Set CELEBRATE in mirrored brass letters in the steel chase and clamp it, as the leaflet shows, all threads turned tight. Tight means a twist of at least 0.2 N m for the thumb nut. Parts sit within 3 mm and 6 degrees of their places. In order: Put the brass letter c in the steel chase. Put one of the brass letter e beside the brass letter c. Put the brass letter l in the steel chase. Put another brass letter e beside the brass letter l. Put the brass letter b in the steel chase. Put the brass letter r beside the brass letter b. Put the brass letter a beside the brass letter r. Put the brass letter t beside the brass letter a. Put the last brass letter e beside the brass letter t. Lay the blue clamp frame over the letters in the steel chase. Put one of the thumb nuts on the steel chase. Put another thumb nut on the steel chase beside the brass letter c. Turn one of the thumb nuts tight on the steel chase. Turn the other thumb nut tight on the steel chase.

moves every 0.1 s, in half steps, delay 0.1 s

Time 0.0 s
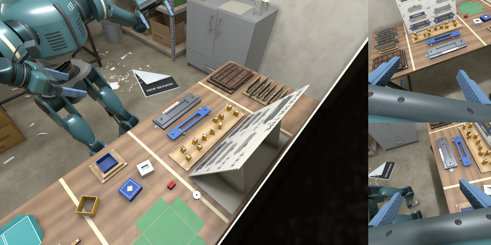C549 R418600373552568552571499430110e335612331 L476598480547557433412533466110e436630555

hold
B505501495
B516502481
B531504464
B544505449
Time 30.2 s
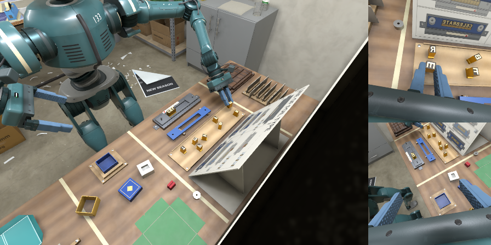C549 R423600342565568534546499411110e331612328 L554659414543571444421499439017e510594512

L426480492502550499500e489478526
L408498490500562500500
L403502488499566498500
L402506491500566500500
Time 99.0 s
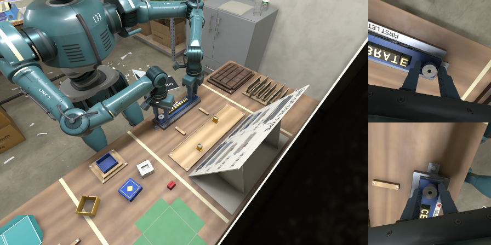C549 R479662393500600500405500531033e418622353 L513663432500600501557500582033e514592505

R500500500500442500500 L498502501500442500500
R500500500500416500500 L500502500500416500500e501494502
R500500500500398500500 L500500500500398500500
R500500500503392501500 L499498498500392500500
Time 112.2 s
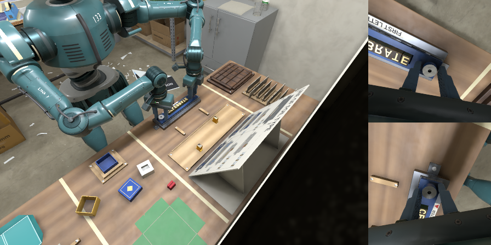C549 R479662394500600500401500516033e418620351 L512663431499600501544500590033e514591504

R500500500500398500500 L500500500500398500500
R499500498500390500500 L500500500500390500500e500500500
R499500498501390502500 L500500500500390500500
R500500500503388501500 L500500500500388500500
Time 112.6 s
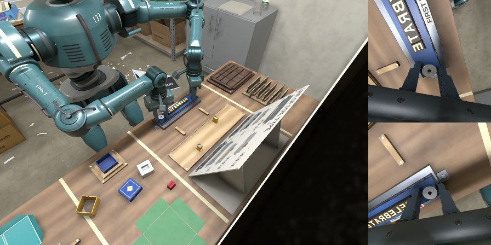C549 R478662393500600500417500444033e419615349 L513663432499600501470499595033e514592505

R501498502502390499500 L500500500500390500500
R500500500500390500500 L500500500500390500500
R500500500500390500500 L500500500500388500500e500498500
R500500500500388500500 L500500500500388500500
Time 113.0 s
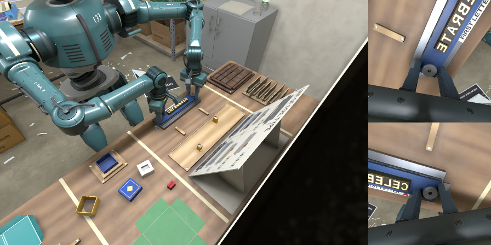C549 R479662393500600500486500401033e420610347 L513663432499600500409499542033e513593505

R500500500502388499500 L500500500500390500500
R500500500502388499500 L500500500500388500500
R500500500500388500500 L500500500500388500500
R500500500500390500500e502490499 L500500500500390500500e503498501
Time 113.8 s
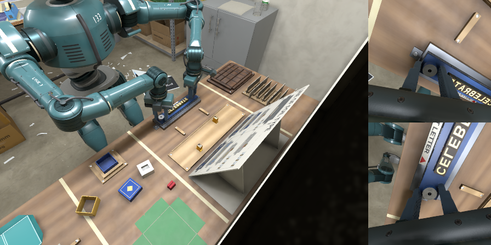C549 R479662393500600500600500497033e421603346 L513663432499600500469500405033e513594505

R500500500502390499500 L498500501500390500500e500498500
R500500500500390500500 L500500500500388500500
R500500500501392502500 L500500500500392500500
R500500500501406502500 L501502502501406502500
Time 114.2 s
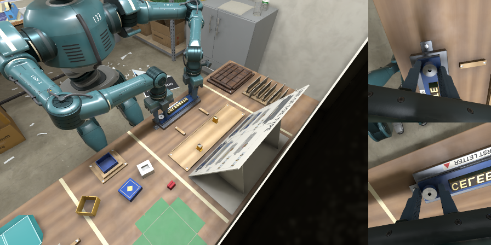C549 R478662394500600500569500572033e422600345 L512663432500600500549500413033e513594506

R500500500500428500500 L500500500501428502500
R500500500500458500500 L500500500500458500500
hold
hold
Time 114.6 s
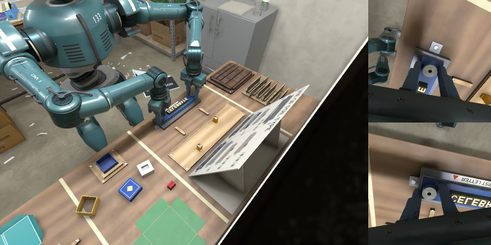C549 R479662393500600500531500595033e422599345 L513663432499600500582500443033e513595506

R500500500500502500467 L500500500500500500467
hold
R500500500500500500500
hold
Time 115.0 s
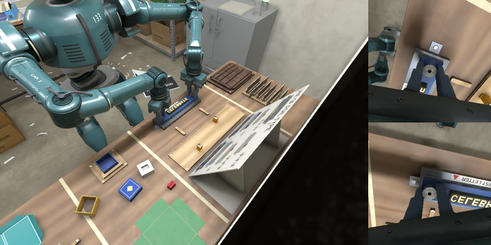C549 R479662393499600500532500595024e422599345 L513663432500600500582500443024e513595506

R501500502500504500500 L500500500500506500500
R501500502500530500500 L500500500500530500500
R501500502500558500500 L500500500500558500500
R501500502500584500500 L498500501500584500500e502490495
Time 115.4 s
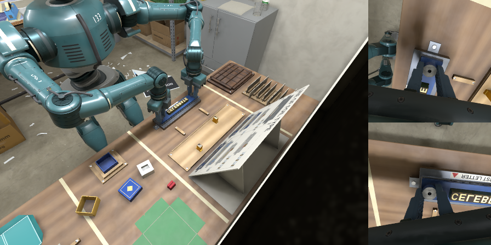C549 R479662393499600500545500589024e422599345 L513663431500600500572500431024e513595506

R501500502499602498500e496518500 L498500501502602499500
R501500502499612498500 L498500501500612500500
R501500502500614500500 L500500500500612500500
R500500500500610500500 L500500500500610500500
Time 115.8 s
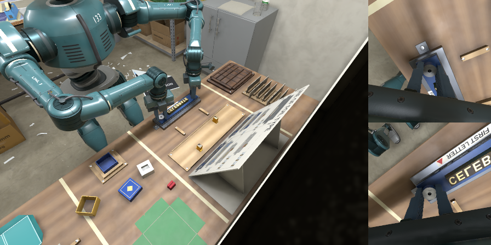C549 R479662393500600500594500533023e422602345 L513663431500600500504500400024e513594505

R500500500500610500500 L500500500500610500500
R500500500498612501500 L500500500500612500500
R501498502498610501500 L500500500500610500500
R501498502500612500500 L500498500500612500500e501494502
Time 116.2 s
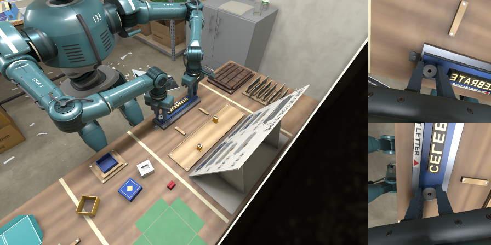C549 R479662393499600500588500453023e421604346 L513663431499600500429500429023e513594505

R501498502499612498500 L500498500500612500500
R501498502497612499500 L500498500500612500500
R501498502498612501500 L500498500500612500500
R499498503500610500500e496524506 L500498500500612500500e500492500
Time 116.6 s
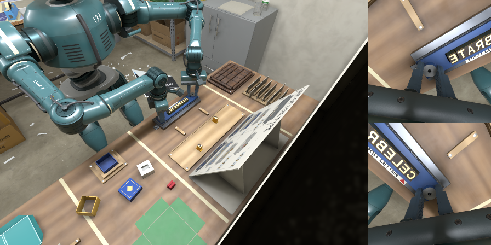C549 R479662393499600500523500403023e421607346 L513663431499600501400499506023e513593505

R499498503499612498500 L500498500498612501500
R499498503497612499500 L500498500498612501500
R499498503498612501500 L500498500500612500500
R499498503500610500500 L500498500499612498500
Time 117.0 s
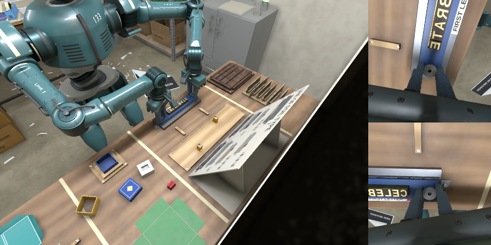C549 R479662393500600500443500418023e420612347 L513663431499600501438499578023e513592505

R500498504500610500500 L500498500499610498500e501492502
R500498504500610500500 L500498500500610500500
R500498504500608500500 L500498500500610500500
R501498504500594500500 L500498500500594500500
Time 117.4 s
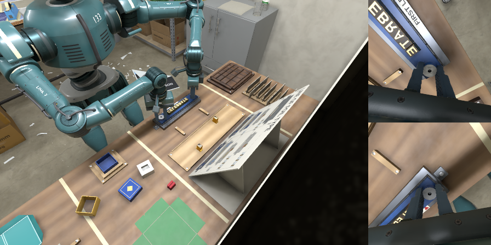C549 R478662393500600500401500487023e419617349 L513663431499600501516499599023e514592505

R501498504500574500510 L500498500500574500510
R501498504500542500500 L500498500498542501500
hold
L499500503500502500500
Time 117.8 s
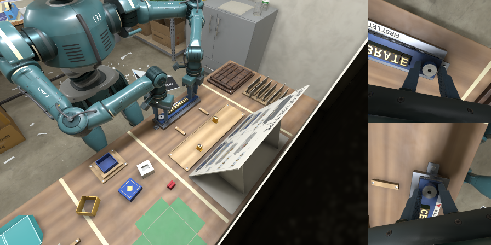C549 R479662394500600500405500531033e418620351 L513663431499600500557501582033e514592505

R500500500500494500500 L498500501502494499500
R500500500500470500500 L500500500500470500500
R500500500500442500500 L500500500500442500500e501494497
R499500498500416500500 L501502502500416500500
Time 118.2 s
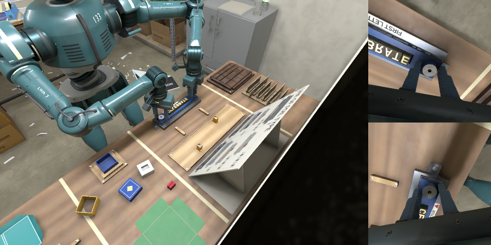C549 R479662394500600500401500516033e419619351 L513663432499600500544500590033e513592505

R499500498500398500500 L500500500500398500500
R500500500500392500500e503482492 L500500500501390502500
R500500500501390502500 L500500500500390500500
R500500500501390502500 L500500500500390500500
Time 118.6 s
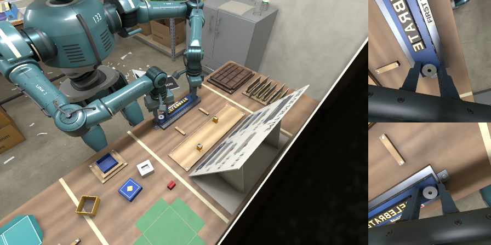C549 R479662394500600500417500444033e419615349 L513663432499600500469499595033e514592505

R500498500502390499500 L500500500500390500500
R500500500502390499500 L500500500500390500500e500500500
R500500500500388500500 L500500500500388500500
R500500500500388500500 L500500500500388500500
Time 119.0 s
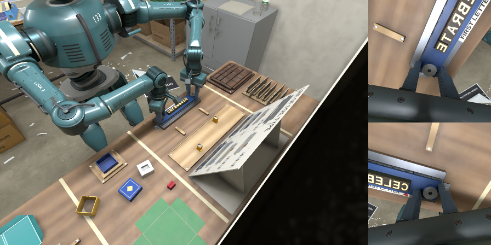C549 R479662393500600500486500401033e420610347 L513663432500600500409499542033e513593505

R498500501503388501500 L500500500500388500500
R500500500503390501500 L500500500500388500500e501496502
R500500500500388500500 L500500500500388500500
R500498500500388500500 L500500500500390500500
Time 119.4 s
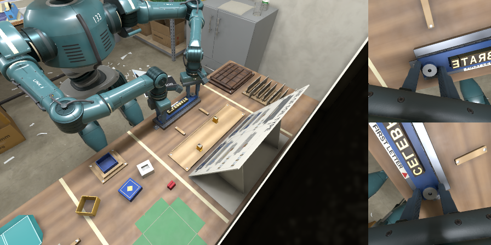C549 R479662393499600500564500423033e421606346 L513663432500600500408500460033e513593505

R500500500502388499500 L500500500500390500500
R500500500502390499500 L500500500500390500500
R499500498500390500500 L500500500500388500500
R500500500500388500500 L500500500500388500500e500500500
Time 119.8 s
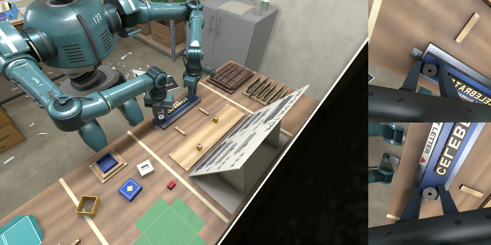C549 R478662393500600500600500497033e421603345 L513663432500600500468500405033e513594505

R500500500501390502500 L500500500501390502500
R500500500501388502500 L500500500500388500500
R500500500502392499500 L498500501500392500500
R500500500502406499500 L500500500500406500500
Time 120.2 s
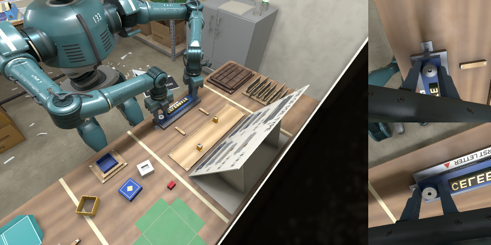C549 R479662393500600500569500572033e422600345 L513663432500600500549501413033e513595505

R500500500500426500500 L500500500500426500500e501494502
R500500500500460500500 L500500500500458500500
R500500500500486500500 L500500500
hold
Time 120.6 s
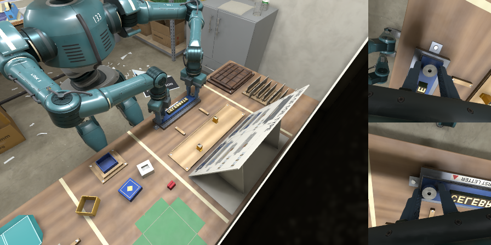C549 R478662393500600500532500595033e422598345 L513663432500600500582501443033e513594505

R500500500500500500467 L500500500500500500467
hold
hold
hold
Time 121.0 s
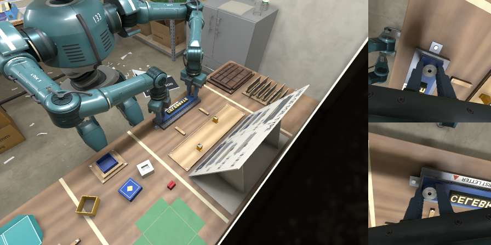C549 R478662393500600500531500595024e422598345 L513663432500600500582500443025e513594505

hold
hold
R501500502500530500500e498510501 L500500500500530500500
R501500502500562500500 L500500500500562500500
R501500502500586500500 L500500500500586500500
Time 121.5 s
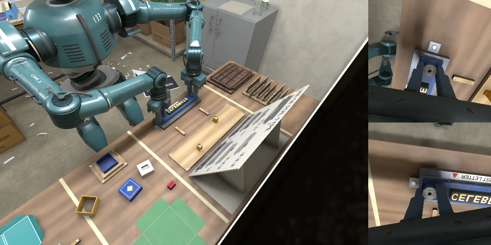C549 R478662393500600500545500589024e422599345 L513663432500600500573500431024e513594505

R501500502500604500500 L498500501500602500500
R500500500498612501500 L498500501500610500500
R500500500498610501500 L498500501500610500500
R500500500498612501500 L500500500500612500500
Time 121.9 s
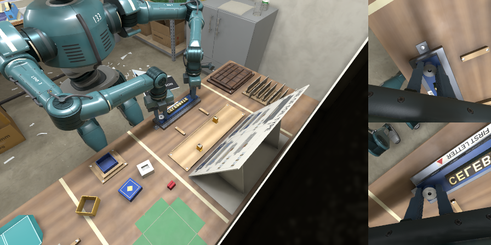C549 R479662393500600500594500533024e422601345 L513663431500600500505500400024e513594505

R500500500500612500500 L500500500500612500500e502490499
R500498500500612500500 L500500500500612500500
R500498500500610500500 L500498500500612500500
R501498502498612501500e498520505 L501498502500612500500
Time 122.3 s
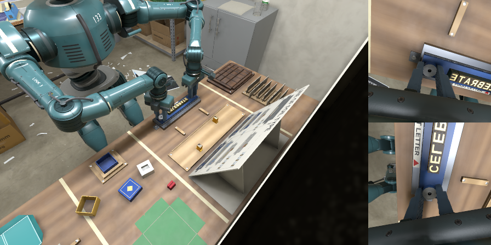C549 R479662393500600500588500452024e421604346 L513663431499600500429500430023e513593505

R501498502498610501500 L500498500500610500500
R501498502499612498500 L500498500500612500500
R499498503499610498500 L500498500500610500500
R499498503500610500500 L500498500500610500500
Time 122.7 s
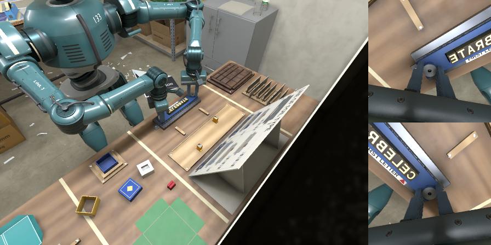C549 R479662393500600500523500403024e421608346 L513663431499600501400499506023e513593505

R499498503500612500500 L500498500500612500500e501494502
R499498503500610500500 L500498500500612500500
R499498503500610500500 L500498500498610501500
R499498503500610500500 L500498500498612501500e501490502
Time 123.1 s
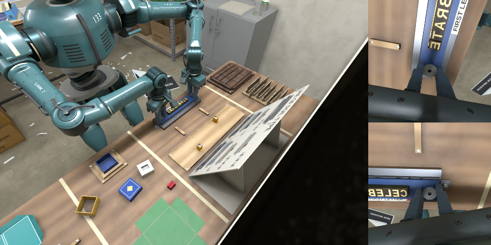C549 R479662393500600500443500418024e420611347 L513663431499600501438499578023e513593505

R500498504500610500500 L500498500500610500500
R500498504498612501500 L500498500499612498500
R501498502498608501500e497526514 L500498500499608498500
R501498502500592500500 L500498500500592500500
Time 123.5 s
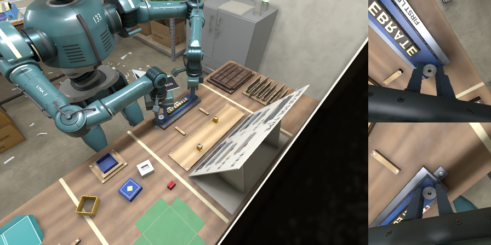C549 R478662393500600499401500487023e419616349 L513663431499600501516499599023e514591505

R501498502500574500510 L500498500500574500510
R501498504500542500500 L500498500500542500500
R501498502
L498500501500502500500
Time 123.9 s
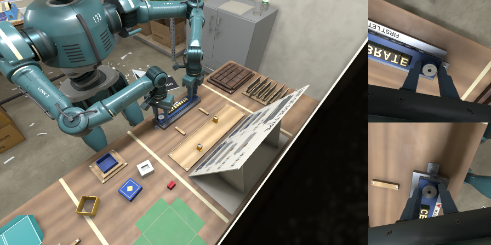C549 R479662394500600500405500531033e419620351 L513663431500600501557500582033e514591504

R499500498500494500500 L498500501500496500500
R500500500500470500500 L501500502500470500500
R500500500500442500500 L501500502500442500500
R500500500502416499500 L500500500500416500500
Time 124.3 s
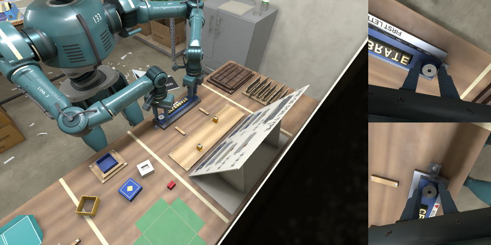C549 R479662394500600500401500516033e419619351 L513663432500600500544500590033e514591505

R499502498502398499500 L500500500500398500500e500500500
R499500498500390500500 L500500500500390500500
R498500501500390500500 L500500500500390500500
R500500500500390500500 L500502500500390500500
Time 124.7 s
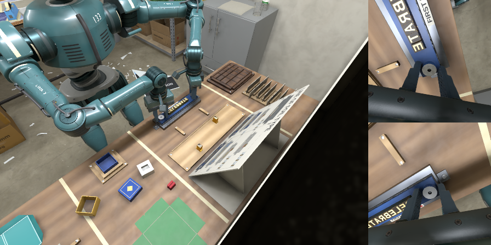C549 R479662393500600500417500444033e419614348 L513663432500600501470499595033e513592505

R500500500500388500500 L500500500500388500500e501496502
R500500500501390502500 L500500500500390500500
R500500500501390502500 L500500500500390500500
R500498500502390499500 L500500500500388500500
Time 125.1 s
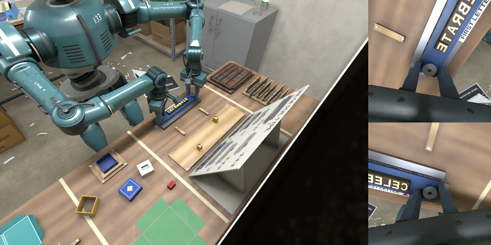C549 R478662393499600500487500401033e420610347 L513663432500600501409499541033e514592505

R500500500502390499500 L500500500500388500500
R500500500500388500500 L500500500500388500500
R500500500500388500500 L500500500500390500500e500498504
R500500500501388502500 L500500500500388500500
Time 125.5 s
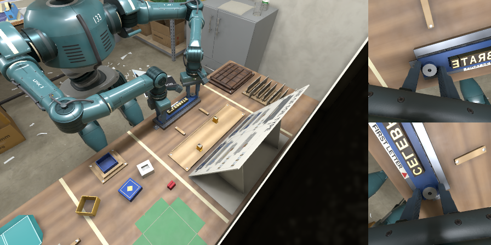C549 R479662393500600500565500424033e421606346 L513663432499600501408500460033e513594505

R500500500503390501500 L500500500500388500500
R500500500502390499500 L500500500500390500500
R500500500500388500500 L500500500500390500500
R500500500500390500500 L500500500500390500500e500500500
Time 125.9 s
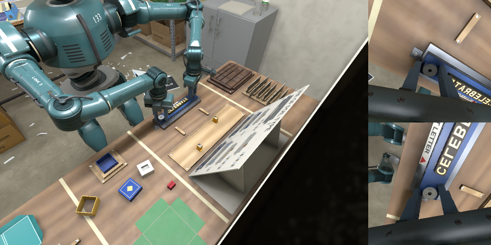C549 R478662393500600500600500497033e421602345 L513663432500600500469500405033e513594505

R500500500500390500500e500498500 L500500500500388500500
R500500500500388500500 L500500500500388500500
R500500500501390502500 L500500500500392500500
R500500500501406502500 L500500500500406500500
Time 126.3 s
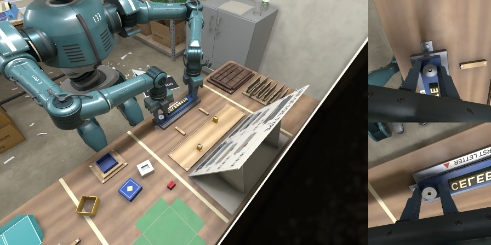C549 R479662393500600499569500572033e422601345 L513663432500600500549500413033e513594505

R500500500502428499500 L500500500501426502500
R500500500502458499500 L500500500500458500500
L500500500500486500500
hold
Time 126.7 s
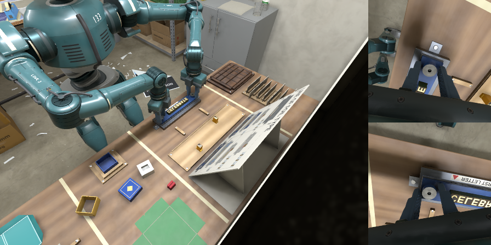C549 R479662393500600500531500595033e422599345 L513663432500600500582500443033e513595506

R500500500498500501467 L500500500500500500467
hold
R500500500500500500500
hold
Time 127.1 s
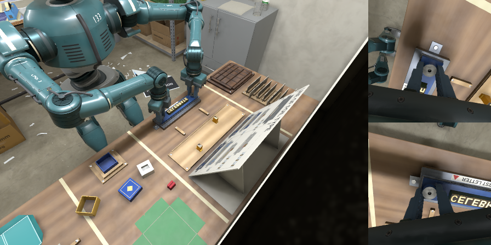C549 R479662393500600499531501595024e422599345 L513663432500600500582500443024e513595506

R501500502502506499500 L500500500500506500500
R501500502500530500500 L500500500500532500500e502490499
R501500502500560500500 L500500500500560500500
R501500502500586500500 L498500501500586500500
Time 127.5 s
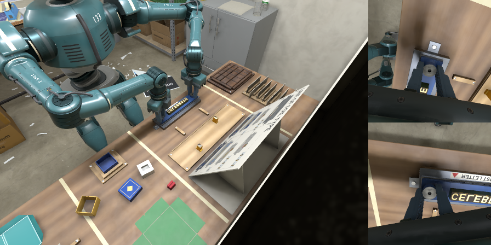C549 R479662393500600500546500589024e422599345 L513663432500600500572501430024e513595505

R501500502500602500500 L498500501500602500500
R501500502500610500500 L498500501500608500500
R501498502499612498500 L500500500500610500500
R501498502497612499500 L500500500500612500500
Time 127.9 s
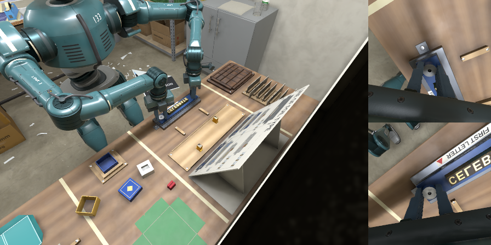C549 R479662393500600500595500532024e422601345 L513663431499600500504500400023e513594505

R501498502500604500500 L498500501500610500500e502490499
R501498502500566500500 L498500501500596500500
L498500501500574500500
R500498500500504500500 L499500503500544500500
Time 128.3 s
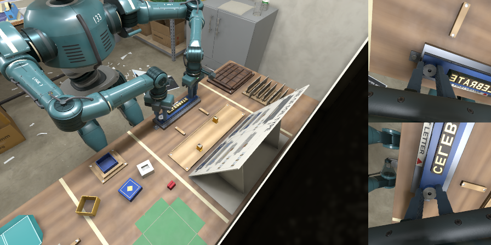C549 R479662393500600500596500473023e421603346 L513663431499600501435500424023e513593505

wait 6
R500496500
hold
hold
R500496500500518500500
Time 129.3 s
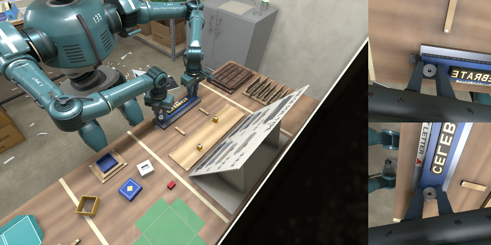C549 R479662393500600500596500472023e421603346 L513663431499600500425500433023e513593505

R500496500500540500500 L498498501500504500500
R500496500500566500500 L498498501500528500500
R500496500500582500500 L499498503500556500500
R500496500500582500500 L499498503500576500500
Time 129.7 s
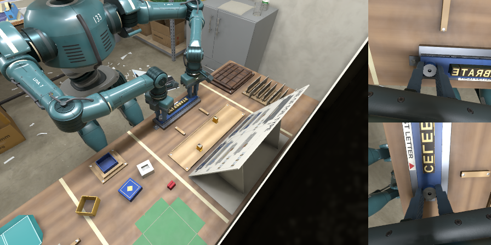C549 R479662393500600500580500439023e421604346 L513663431499600500416500445023e513593505

R500496500500570500500 L501498502500586500500
R500496500500542500500 L501498502500574500500
L501498502500552500500
L500498500500528500500
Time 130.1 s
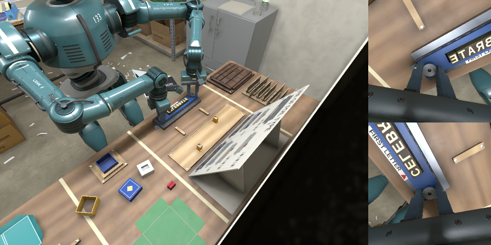C549 R479662393500600500550500413023e421606346 L513663432499600500400499497025e513593505

L500500500499512498500
hold
L500500500500502500500
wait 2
R498496501500534500500e499510503 L500500500500504500500
